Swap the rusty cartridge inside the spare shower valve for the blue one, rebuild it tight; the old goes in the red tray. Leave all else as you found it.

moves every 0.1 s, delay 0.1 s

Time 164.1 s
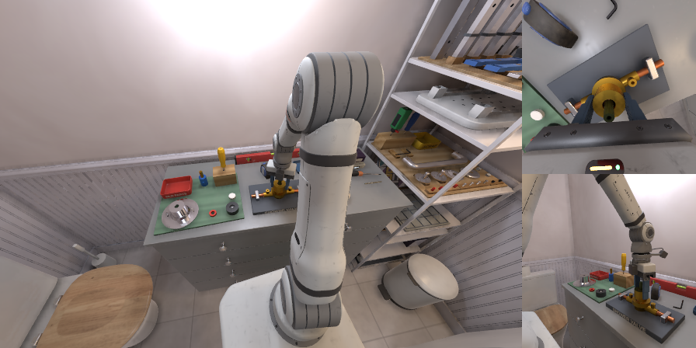C544 R522643383500600500599500483052e525520316

R499500500500441500500
R499500500500441500500
R499500500500441500500
R499500500500441500500
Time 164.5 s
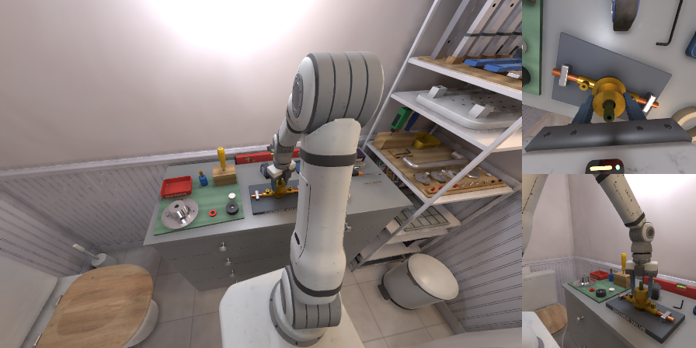C544 R522643383500600500578500563052e525520316

R499500500500441500500
R499500500500441500500
R499500500500441500500
R499500500500441500500
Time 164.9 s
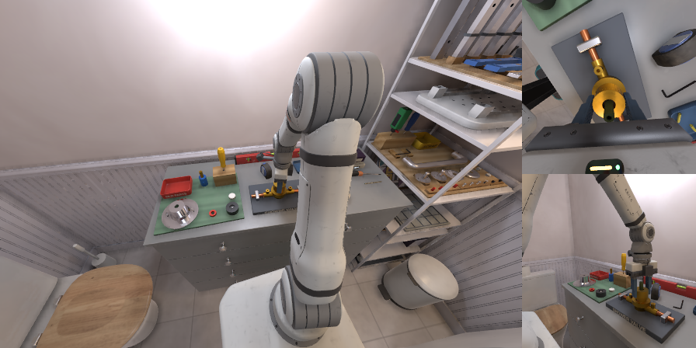C544 R522643383500600500504500600052e525520316

R499500500500441500500
R499500500500441500500
R499500500500441500500
R499500500500441500500
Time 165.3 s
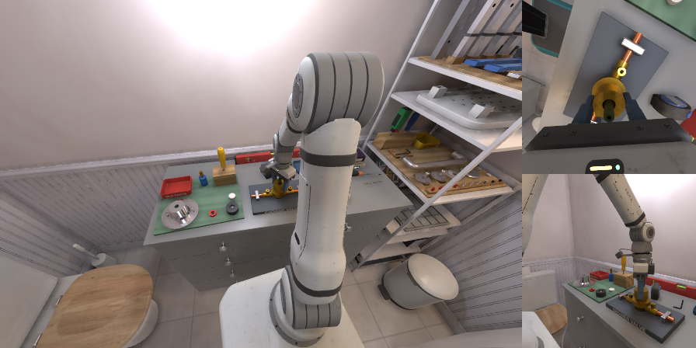C544 R522643383500600500428500569052e525520316

R499500499500454500500
R499500499500477500500
hold
R499500499500499500500
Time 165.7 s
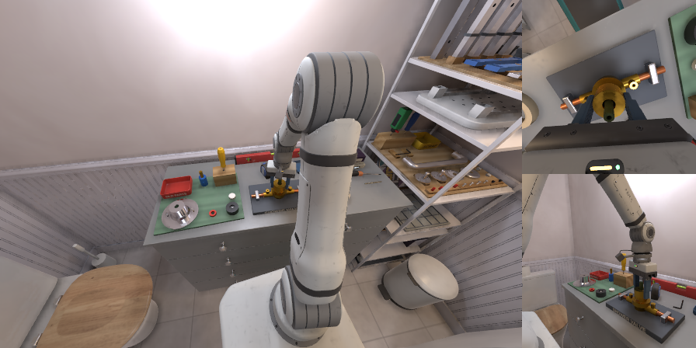C544 R522643383500600500401500514052e525520315

hold
hold
R499500499500501500511
hold
hold
